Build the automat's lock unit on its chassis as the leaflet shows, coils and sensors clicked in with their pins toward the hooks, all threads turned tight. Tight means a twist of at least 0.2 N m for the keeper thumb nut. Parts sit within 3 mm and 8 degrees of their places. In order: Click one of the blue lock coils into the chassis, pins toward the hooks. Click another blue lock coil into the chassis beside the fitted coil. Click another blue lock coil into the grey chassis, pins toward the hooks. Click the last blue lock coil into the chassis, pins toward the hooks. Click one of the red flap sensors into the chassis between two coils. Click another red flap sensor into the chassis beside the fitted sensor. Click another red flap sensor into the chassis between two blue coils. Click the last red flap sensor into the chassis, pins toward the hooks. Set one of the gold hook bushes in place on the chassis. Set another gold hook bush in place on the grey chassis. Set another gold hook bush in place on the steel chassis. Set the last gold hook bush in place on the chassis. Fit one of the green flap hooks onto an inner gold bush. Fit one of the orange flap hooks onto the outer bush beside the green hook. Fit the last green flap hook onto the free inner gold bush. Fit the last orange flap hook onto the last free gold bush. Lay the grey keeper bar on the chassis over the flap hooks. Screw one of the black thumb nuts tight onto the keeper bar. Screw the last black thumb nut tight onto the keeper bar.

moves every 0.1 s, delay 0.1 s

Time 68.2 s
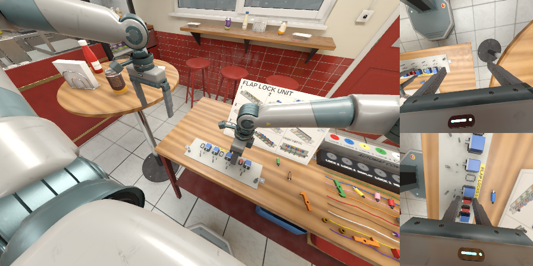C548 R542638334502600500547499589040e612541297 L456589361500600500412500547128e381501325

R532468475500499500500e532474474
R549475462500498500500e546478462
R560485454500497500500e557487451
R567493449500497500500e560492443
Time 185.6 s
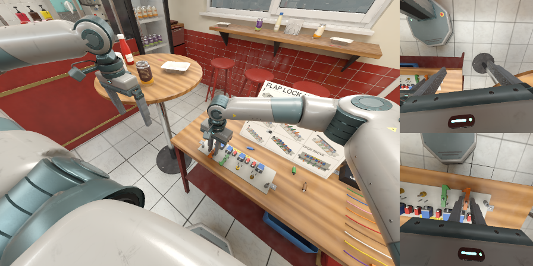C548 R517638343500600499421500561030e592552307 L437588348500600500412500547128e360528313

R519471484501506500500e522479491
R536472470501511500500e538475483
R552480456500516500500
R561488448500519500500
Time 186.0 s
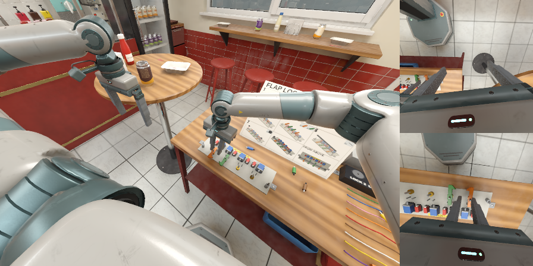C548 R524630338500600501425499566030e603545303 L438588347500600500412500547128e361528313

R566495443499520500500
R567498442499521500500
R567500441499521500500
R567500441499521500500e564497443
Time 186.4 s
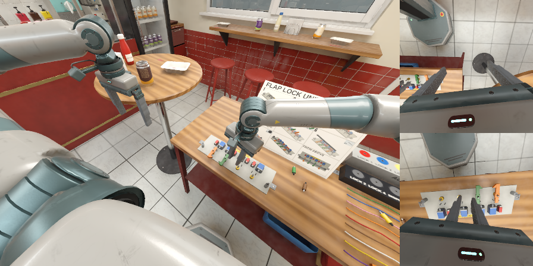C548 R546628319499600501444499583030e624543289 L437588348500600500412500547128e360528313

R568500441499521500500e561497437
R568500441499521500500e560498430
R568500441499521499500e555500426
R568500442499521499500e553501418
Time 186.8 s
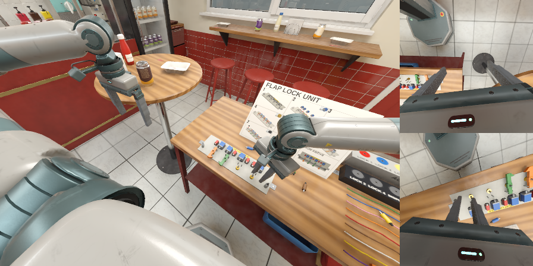C548 R568629302499600501464499593030e644542268 L437588348500600500412500547128e360529314

R567500442499521499500e548502412
R567500442499521500500e542502404
R567500442499521500500
R567500441499521500500
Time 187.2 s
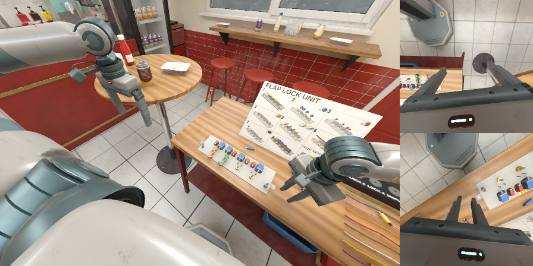C548 R586629286499600501483499599030e659544239 L437589348500600500412500547128e360530314

R567500442499521499500
R567500442500520499500
R567500442500520499500
R567499442500520499500
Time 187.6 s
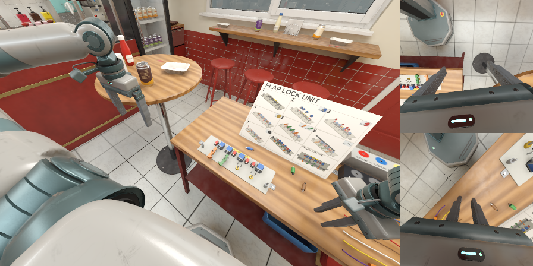C548 R608630269499600501506500600030e664547202 L437589348500600500412500547128e359530314

R567499442499521499500
R567499442499521499500
R567500442499521500500
R567500442499521499500e464517419
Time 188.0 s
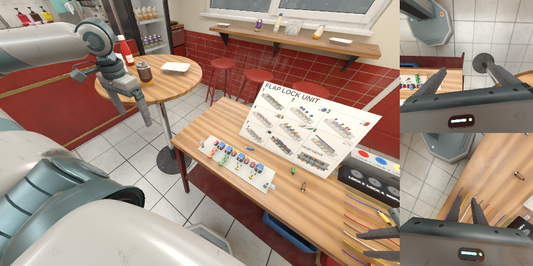C548 R632630249499600500531500595030e657552168 L437589348500600500412500547128e360530315

R567500443500521499500e463519429
R566500443500521499500
R566500443500521499500
R565501443499520499500
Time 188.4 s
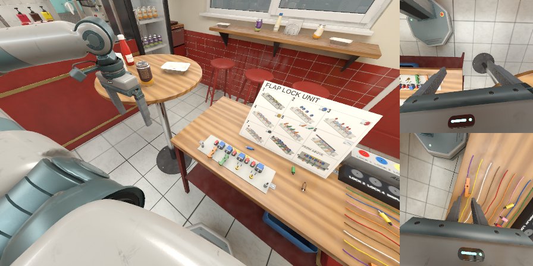C548 R653629232499600501552500585030e646557147 L437588348500600500412500547128e360529315

R560505449499518499500e477508470
R551510457499516499500e484508481
R535514471
R520516484499506499500
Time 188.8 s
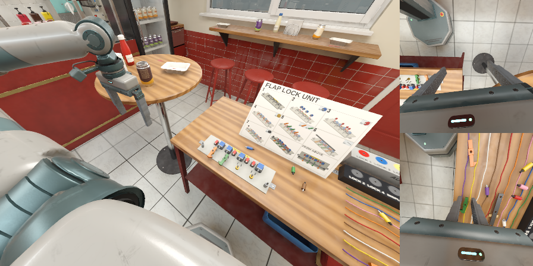C548 R670632217499600500567500574030e639560139 L437588348500600500412500547128e360529315

R508513494
R502510498500501499500
hold
hold
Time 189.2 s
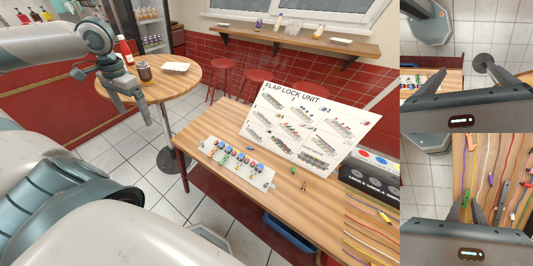C548 R672636216500600500568500573030e639560138 L437588348500600500412500547128e360529315

hold
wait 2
R499499500
R498499501
hold
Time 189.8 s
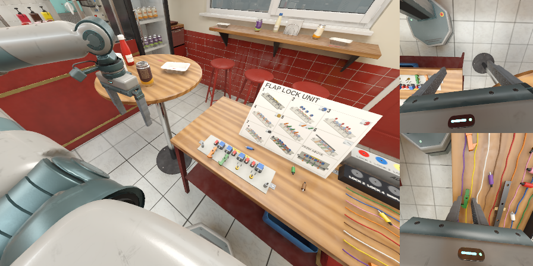C548 R672636216500600500568500573030e639560138 L437588348500600500412500547128e360529315

hold
hold
hold
R498506500
R498513500
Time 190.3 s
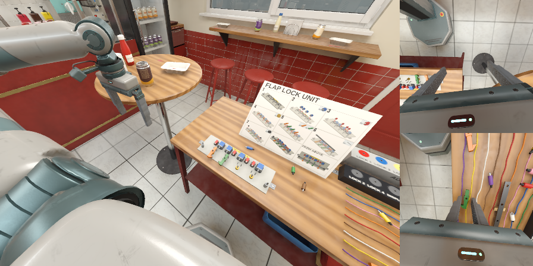C548 R672637216500600500568500573030e639560138 L437588348500600500412500547128e360529315

R498517500
R499516500
R500511500
R500507500
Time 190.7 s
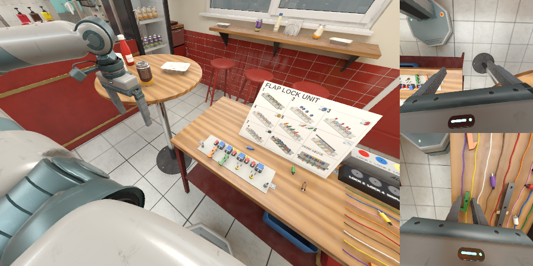C548 R672642217500600500568500573030e640559139 L437588348500600500412500547128e360529315

hold
hold
R499500499
R499500499500500500470
hold
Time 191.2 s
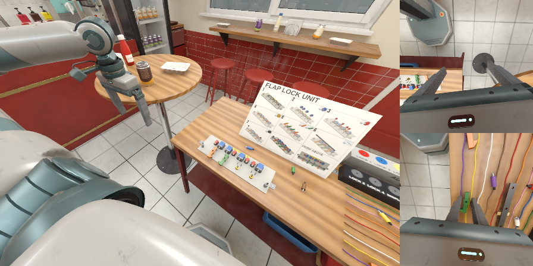C548 R672643217500600500568500573030e640559139 L437588348500600500412500547128e360529315

hold
hold
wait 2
R499489500
R497478501500501500500
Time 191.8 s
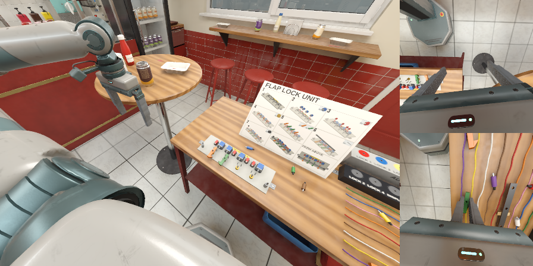C548 R672643217500600500568500573015e640559139 L437588348500600500412500547128e360529315

R489464509500504500500e500502500
R476458518500508500500e504501505
R460465533500513500500e512499515
R447477544500517500500e520494525
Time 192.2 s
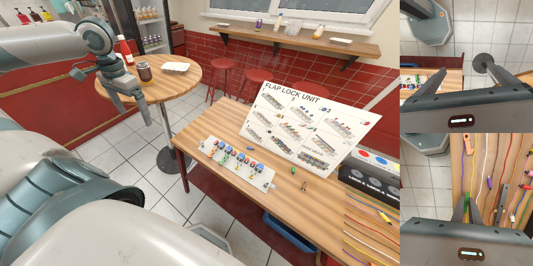C548 R668632220500600500572500570015e641559140 L437588348500600500412500547128e360529315

R439489551500520500500e527490536
R435495554500521501500
R433497555500522501500
R432498555501522501500
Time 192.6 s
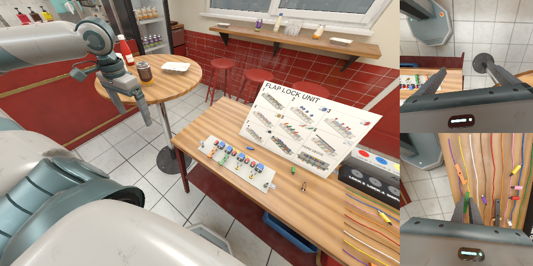C548 R647628238501600500586499550015e650555153 L437588348500600500412500547128e360529315

R432498555501522501500
R432499555501522501500
R432499556501522501500e529480597
R432499556501522501500e523480605
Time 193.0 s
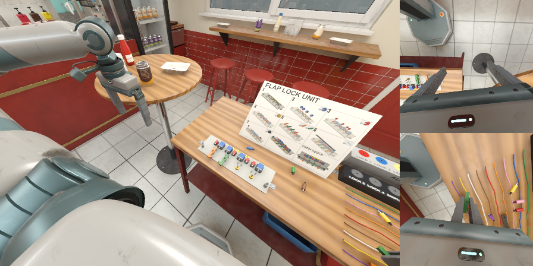C548 R628628253501600500595499531015e661550179 L437588348500600500412500547128e360529314

R432498556501522501500e515480611
R432498555501522501500e506484613
R432498555501522501500e496486615
R433498555500522501500
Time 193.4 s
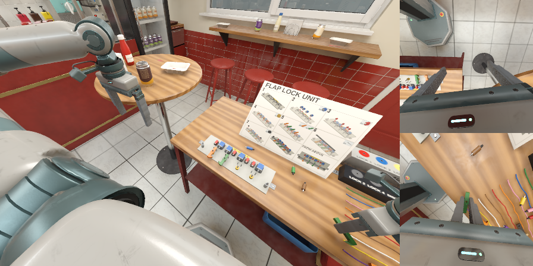C548 R607627270501600500600499508015e664544215 L437588348500600500412500547128e360529314

R433498555500523501500
R433498556501523501500
R433498555501522501500e462498599
R433498555501522501500e457498592
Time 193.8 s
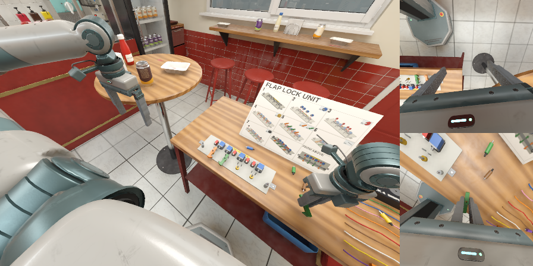C548 R586627288501600499599499483015e655542249 L437588348500600500412500547128e360529314

R433498555501522501500e450498587
R433498555501522501500e446499580
R434499554501522501500
R435499553501522501500
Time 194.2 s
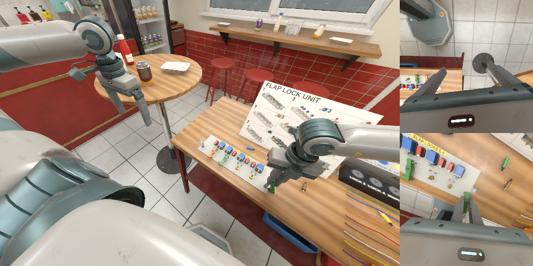C548 R562627307500600499590499457015e638541275 L437588348500600500412500547128e360529314

R441503548501520500500
R450507540501517500500
R467511527501511500500
R483513514
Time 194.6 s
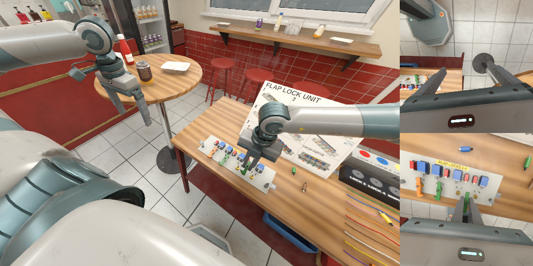C548 R545628321501600499580499440015e622544291 L437588348500600500412500547128e360529313

R494512505
R499509501501501501500
R500505499
hold
